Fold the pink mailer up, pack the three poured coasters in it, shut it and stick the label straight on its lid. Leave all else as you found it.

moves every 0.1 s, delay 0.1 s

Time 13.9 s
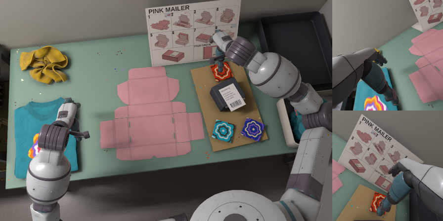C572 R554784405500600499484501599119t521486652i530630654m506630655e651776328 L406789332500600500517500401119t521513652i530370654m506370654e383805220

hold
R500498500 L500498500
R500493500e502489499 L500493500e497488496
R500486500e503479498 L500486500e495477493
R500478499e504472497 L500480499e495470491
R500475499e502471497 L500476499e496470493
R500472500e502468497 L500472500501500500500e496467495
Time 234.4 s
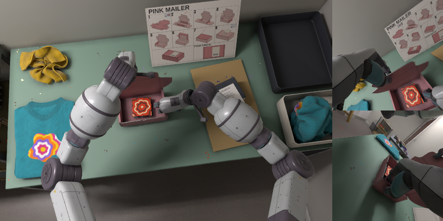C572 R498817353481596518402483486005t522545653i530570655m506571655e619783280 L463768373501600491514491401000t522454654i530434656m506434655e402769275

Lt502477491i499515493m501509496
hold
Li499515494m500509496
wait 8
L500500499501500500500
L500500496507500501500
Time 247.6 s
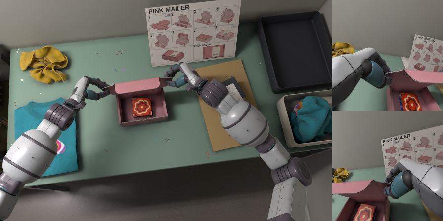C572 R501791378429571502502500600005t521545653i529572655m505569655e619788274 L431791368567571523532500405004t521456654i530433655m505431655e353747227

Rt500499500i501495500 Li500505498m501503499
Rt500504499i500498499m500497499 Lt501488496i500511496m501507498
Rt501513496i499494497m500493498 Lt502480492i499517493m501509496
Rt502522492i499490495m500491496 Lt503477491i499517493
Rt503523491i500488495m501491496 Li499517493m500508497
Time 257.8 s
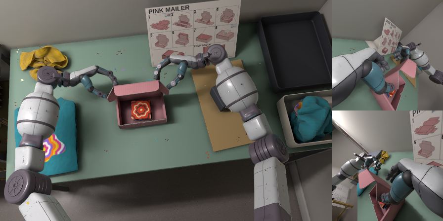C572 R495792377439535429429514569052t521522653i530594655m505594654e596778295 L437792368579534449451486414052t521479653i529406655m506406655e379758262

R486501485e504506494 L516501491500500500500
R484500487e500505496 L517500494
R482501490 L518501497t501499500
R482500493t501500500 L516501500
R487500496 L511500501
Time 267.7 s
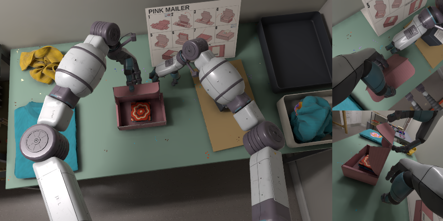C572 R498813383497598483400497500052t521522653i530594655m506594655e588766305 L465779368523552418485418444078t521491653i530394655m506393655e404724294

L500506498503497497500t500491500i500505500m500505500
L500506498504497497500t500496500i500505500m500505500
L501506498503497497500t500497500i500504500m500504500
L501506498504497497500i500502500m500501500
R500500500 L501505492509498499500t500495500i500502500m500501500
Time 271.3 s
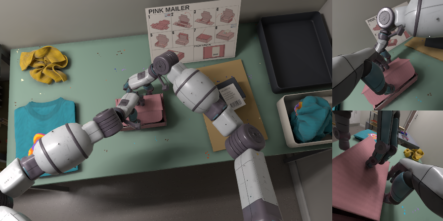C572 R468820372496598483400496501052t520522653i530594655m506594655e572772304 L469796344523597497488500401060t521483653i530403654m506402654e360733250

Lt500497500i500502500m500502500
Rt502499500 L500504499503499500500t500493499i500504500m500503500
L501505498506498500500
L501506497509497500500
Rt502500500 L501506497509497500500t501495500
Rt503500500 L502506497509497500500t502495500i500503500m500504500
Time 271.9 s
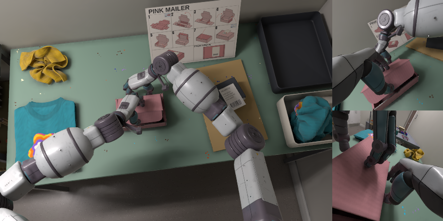C572 R468820372496598483400497501052t520521653i529594655m506594655e572772304 L469797343523597505490508401055t520480653i530406654m506403654e359736247

L502505499509497500500
L502505500510496500500t502495500i500503500m500503500e500512493
L502506500510496500500t502494500i500503500m500503500
L502506500510496501500
L502506500508497501500t502495500i500503500m500503500
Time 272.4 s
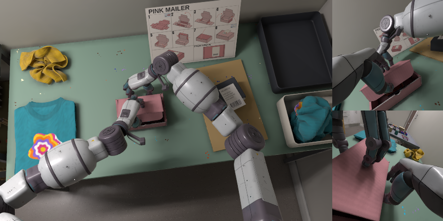C572 R468820372496598483400496501053t521521653i529594655m506594655e572772304 L469799343522595522495524403048t520477653i530409654m506407654e358742243

L501504502505498500500t502495500
Lt502494500i500503500m500503500
Rt503501501 L500502502501499500500
Lt503494499i500503499m500503499
Lt503494499i500503499
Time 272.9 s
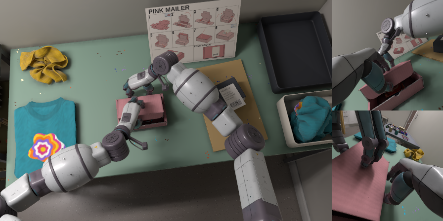C572 R468820372496598483400496501053t521521653i529594655m506594655e572772304 L470800343521593530497531405042t519474653i530412655m506411654e359745241

hold
Rt502501500 Lm500503500
Lt503496500i500501500m500502500
Rt502502499 Lt503497500
Lt503498500i500500501
Lt503499500m500501500
hold
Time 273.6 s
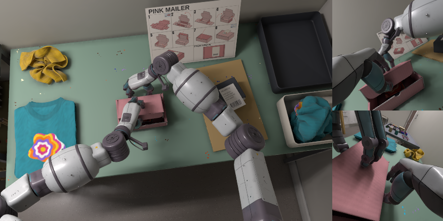C572 R468820372496598483400497501052t522522653i529594655m506594655e572772304 L470800343521593531497532405041t519473653i530413655m506411654e359746241

Rt502501500
Lt502498500i500500499
hold
L501504500502499501500t502498500i500499500
L501508497506498501500
L502511495509498501500
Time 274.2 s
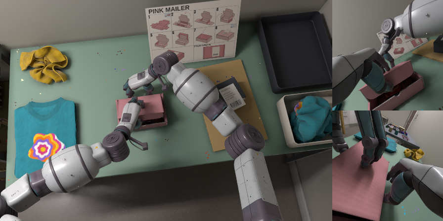C572 R468820372496598483400497501052t522522653i529594655m506594655e572772304 L470800343520593531498533405043t519475653i530412654m506411654e359746241

L502513494509498501500
L502512495508499502500t502498500
L502512495506500502500
L502510497503501502500
L501507499501501501500
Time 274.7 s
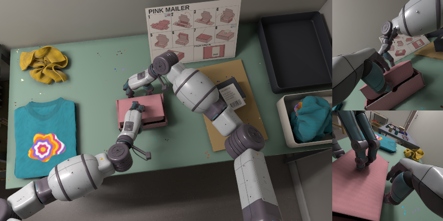C572 R468820372496598483400496501052t522522653i529594655m506594655e572772304 L470805340517588544498545411045t519475653i530411655m506410655e360754236

Li500501500
Lt502495500i500502500
Rt501502501 L501503501
L499503501498503499500t501496500i500501500m500502500e497493501
L497503500494509496500t501501500i500496500m500498500
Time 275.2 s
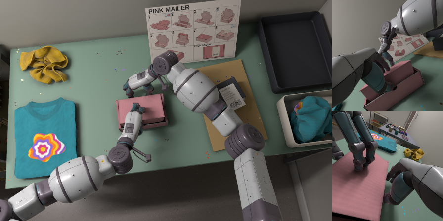C572 R468820372496598483400496501052t522521653i529594655m506594655e572772304 L470806340516587546497547412046t520476654i530411655m506409655e360754236

L494503499489512496500t501507500i500490500m500492500
R500500500 L494503497485511498500t500509500i500489500m500491500
L496504497483508502500t499509499i500492499m500493499
Rt501501499 L499505497482505507500t500504500m500496500e502471524
L500506497483502510500t500501500e507475529
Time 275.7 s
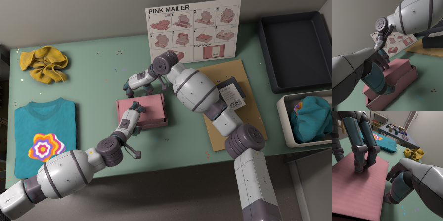C572 R468820372496598483400497501052t521522654i529594655m506594655e572772304 L469806337525593526483531406065t521484654i530400655m506398654e355743236

L500507496485501510500
L500508496487501509500m500502500
L500508498489501508500m500503500
L500505500492501506500m500504500
Rt501500500 L501504499
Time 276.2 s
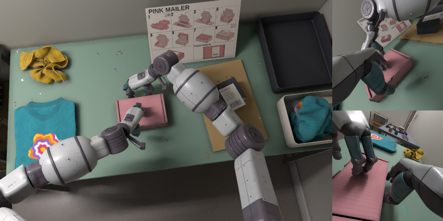C572 R468820372496598483400496501051t522522653i529594655m506594655e572772304 L469810335510599503478505403068t521485653i530399654m506396654e360735249

Lm500504500
Lm500505500
hold
Lm500505501
Rt501500500 Lm500505501
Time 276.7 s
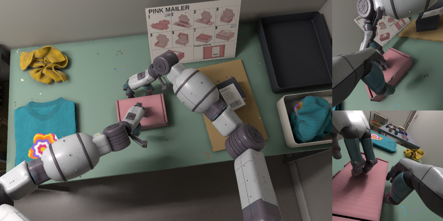C572 R468820372496598483400496501052t522522653i529594655m506594655e572772304 L469810335507600500477502403067t521485653i530399654m506398654e361734251

R500497504t500503500i501497500m500496500
R500489510t500506500i501493500m500493500
R502477513t500509500i500490500m500495500e498484510 L499505499
R507466509t500504500i500495500m500494500e507482510 Lm500505501
R516459503501501499500t500503500i500496500m500495500
R526459495502503496500t499503500
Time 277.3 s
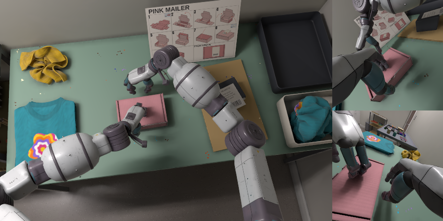C572 R469811375496598483400496501036t522529653i530585655m506587655e572767307 L469810335507600501477502403066t521485653i530399654m506398654e361734251

R535466488504505493500t500499500i500499500m500499500
R543477481505508490500t500504499i500496499m500498499
R548485477505508489500t500501500i500499500m500499500 Lm500504500
R550488476506507488500i500499500m500499500e552490491
R549489478506502488500t500505499i500497499m500498499e546486492
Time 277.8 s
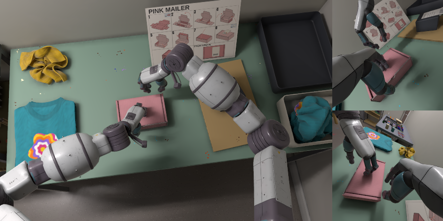C572 R488796368508599490401509511029t522532653i530582654m506583654e594763305 L469809335507600501477502403066t521485653i530399654m506399655e360734251

R548492479505495488500t500501500i500501500m500501500
R545495482504488489500
R539499485503484490500
R534500489502482490500
R530501491501481491500
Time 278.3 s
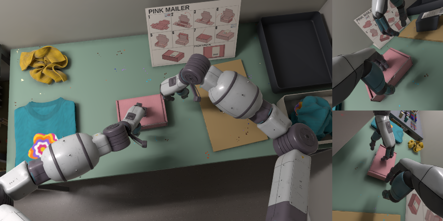C572 R512792358527596503404527503029t522533653i530583654m506583654e614757301 L469809335507600501477502403066t521485653i530399654m506399655e360734251

R528500491501480492500
R528501491501480492500
R528501491501480492500
R528501491501481492500
R527501491501481493500
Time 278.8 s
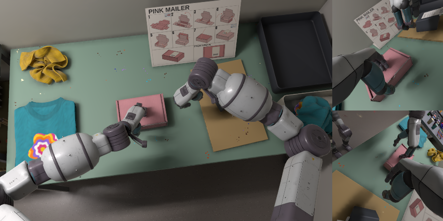C572 R528792354537591518413540472030t522533653i530583654m506583654e622752298 L469809335507600501477502403066t521485653i530399654m506399654e360734251

R527501492501481493500
R527502492502480494500
R527502491503480494500e521490490
R526503490504481495500e522490488
R526502491504481496500
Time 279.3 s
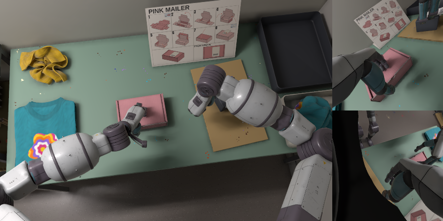C572 R542793349537586535432551447030t522533653i530583654m506583654e631748294 L469809335507600501477502403066t521485653i530399654m506399654e360734251

R526504492505481496500
R525503492505481497500
R524503492505481497500
R524503492506481498500
R524504492506481498500
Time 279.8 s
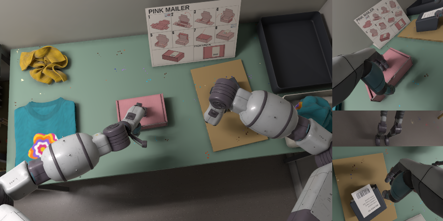C572 R555793345527580554457560433030t522533653i530583654m506583654e644744285 L469809335507600501477502403066t521485653i530399654m506399654e361734251

R524504492506481498500
R524504493506481498500
R524504493506481499500
R524504493506481499500
R525504493506481499500 Lm499503500
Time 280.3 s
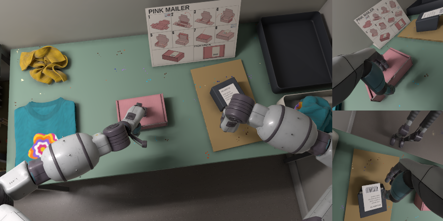C572 R567795342507572569483569430030t522533653i530583654m506583654e658740271 L469809335507600501477502403066t521485653i530399654m506399654e361734251

R524503494506481499500
R524504493506481499500
R524503494507481499500
R525504494507480498500
R525504494506481498500 Lm500503501
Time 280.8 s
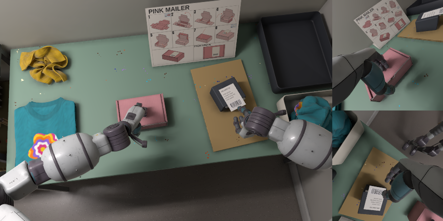C572 R578797339484564575507577437030t522533653i530583654m506583654e671732253 L469810335507600501477502403066t521485653i530399654m505399654e361734251

R524504494506481499500
R519503495505485499500
R511501497503492499500
L499505500498499500500m501503500
R499501501
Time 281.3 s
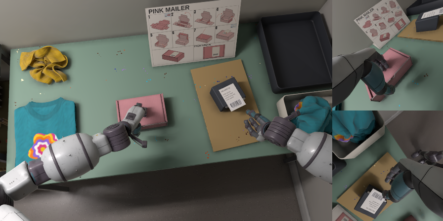C572 R588797336464557574525582449030t522533653i530583654m506583654e679723238 L469809335507600501477502403066t521485653i530399654m505398655e361734251

hold
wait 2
Lm499503501
L500505499
hold
hold
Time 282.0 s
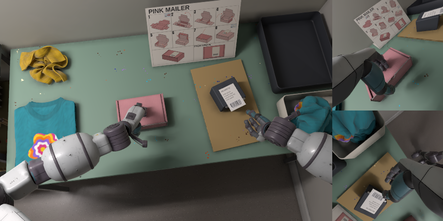C572 R588798336464557574525582449030t522533653i530583654m506583654e679723238 L469809335507600500477502403066t521485653i530399654m506399654e361734251

R496508507503500502500
R493516512506500504500
R491521516508500505500
R492520517508501504500
R491516517507501503500
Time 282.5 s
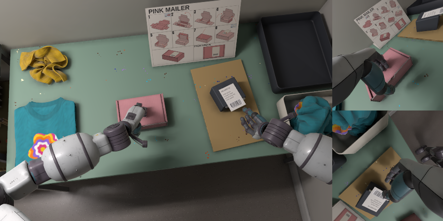C572 R585803341462549578521587456030t522533653i530583654m506584654e678726239 L469809335506600500477502403066t521485653i530399654m506399654e361734251

R491512516505500502500
R492507515503500502500e495506511
R494504514
R493501514
R493501512 Lm500502501
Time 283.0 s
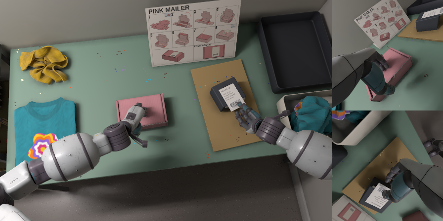C572 R581808349461542582518591461030t522533653i530583654m506584654e676731244 L469809335506600501477502403066t521485653i530399654m506399654e361734251

R496501508
hold
R500499501
hold
Lm500502500
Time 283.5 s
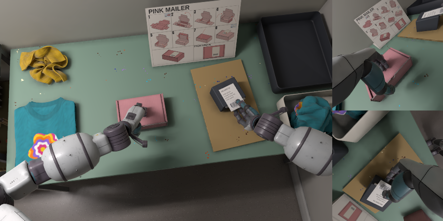C572 R580808352461543582518590461030t522533653i530583654m506584654e674733247 L469809335506600500477502403066t521485653i530399654m506399655e361734251

hold
Rt500502500i500497500m500497500
Rt500504500i500496500m500495500
Ri500495500m500495500
Rt500503500i500495500m500495500
Rt500503500i500495500m500495500 Lm500502501
Rt500503500i500495500m500495500
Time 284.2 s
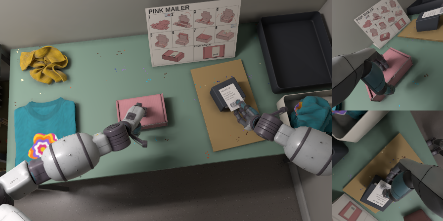C572 R580808352461543582518590461020t522537653i530578655m506578655e674733247 L469810335507600500477502403066t521485653i530399654m506399654e361734251

Rt500503500i500495500m500495500
Rt499503500i500495500m500495500
Rt499503500i500495500m500495500
Rt500504500i500495500m500495500
Rt500504500i500495500m500495500
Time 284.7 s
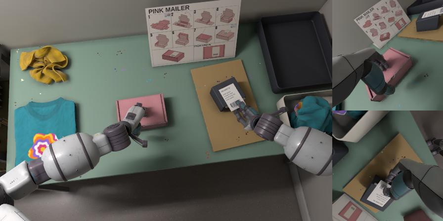C572 R580808352461543582518590461008t521542653i530570655m506570655e674733247 L469809335506600500477502403066t521485653i530399654m506399654e361734251

Rt500504501i500496500
Rt500504501
Rt500501500
Rt500504498i500496499m500498499
Rt501507497i499494498m500496498
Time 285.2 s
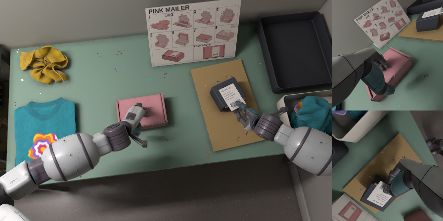C572 R580808352461543582518591461000t521546654i530565655m506566655e674733247 L469809335506600500477502403066t521485653i530399654m506399654e361734251

Rt501510497i499493497m500496498
Rt501510497
R500501500t501511497i500493498m500496499
hold
Lm499502501
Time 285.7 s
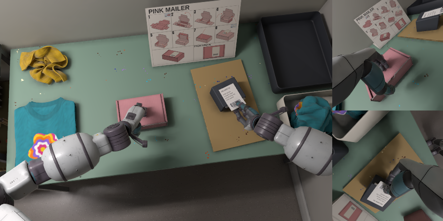C572 R580808352461543582518591461000t521547653i529563655m506564654e674733247 L469809335506600500477502403066t521485653i530399654m506399654e361734251

hold
hold
hold
Lm500502501
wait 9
R499501501
hold
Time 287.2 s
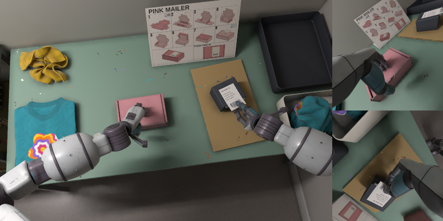C572 R580808352461542582518591461000t521546653i530563655m506563655e674733247 L469809335507600500477502403066t521485653i530399654m506399655e361734251

Lm500502500
hold
hold
R499493502 L499498499
R499486503500500499500 L499491500498500500500
R499479504 L497482503499502500500e497486500
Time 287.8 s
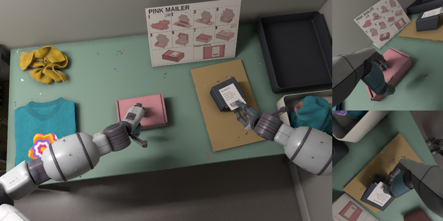C572 R580806352461542582518591461000t521547653i530563655m506563655e674732247 L469809334506600500477501403066t521485653i530399654m506400655e361734251

R498476504 L494478505500506500500m500499500
R498473505 L487481509500512501500m500498500
R498470504501500500500 L482488512500516501500
R499467502 L479491515500518501500
R497467498 L479493515500519501500
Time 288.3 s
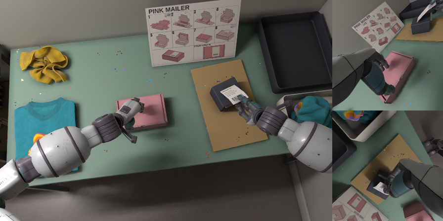C572 R579792354461542582518591462000t521547653i530563655m506563655e674729248 L463800338505600499460501408066t521485654i530399654m506399655e358726249

R482474494500502500500 L479494514500519501500
R464486490500503500500 L479494514501519500500e497487497
R449496491500504500500 L479494515501519500500e499488500
R444500493500505500500 L478494516501519501500
R441503494500505500500 L479494515500519501500
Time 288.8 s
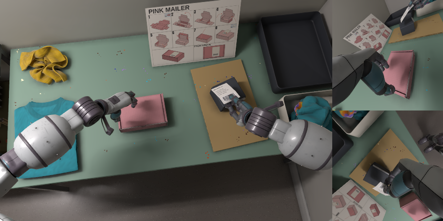C572 R564783350465542584517591461000t521547653i530563655m506563655e670731256 L452797346502600499432501427066t521485653i530399654m506399655e356719247

R442502494500505500500 L479494514500519501500
R443502493500505500500e457524546 L480494513501518501500
R443502493500505500500e453522545 L482494513501517501500
R442502494500505500500e449522544 L488496508500511501500
R442502494500505500500
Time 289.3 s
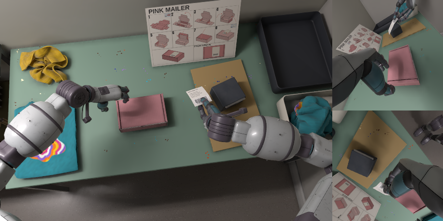C572 R535784347473542586514591460000t521547653i530563655m506563655e650745280 L442793353500600500412500452066t521485653i530399654m506399655e358720250

R443502493500505501500
R443501493500504501500
R443502493500504500500
R443502493500505500500 L500500500
R443502493500505500500
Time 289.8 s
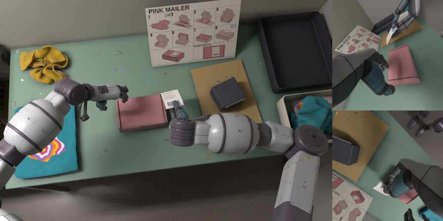C572 R505785344480542588510591459000t521547653i530563655m506563655e620755298 L442793353500600499412500453066t521485653i530399654m506399655e358720250

R443502493500505500500
R443503494501504500500
R447506494500504500500
R464516495
R483524497500501501500
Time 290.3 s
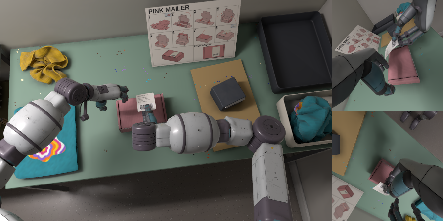C572 R477788342487543590507590458000t521547653i530563655m506563655e587760308 L441793353500600499412500453066t521485653i530399654m506399655e358720250

R498519499
R502508500
hold
hold
Rt500511497i500494498m501497498
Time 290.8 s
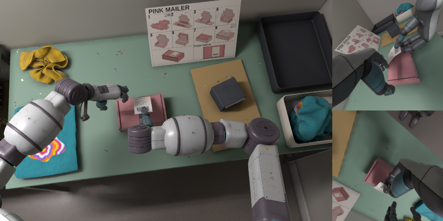C572 R476794341487542590506591458000t521547653i530563655m506563655e584764307 L442793353500600500412500453066t521485653i530399654m506399655e358720250

hold
hold
hold
hold
hold
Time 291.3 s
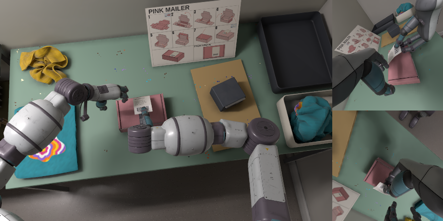C572 R475794341487542590506591458000t521547654i530563655m506564654e584764307 L442793353500600500412500453066t521485653i530399654m506399655e358720250

hold
hold
hold
R500499500
hold
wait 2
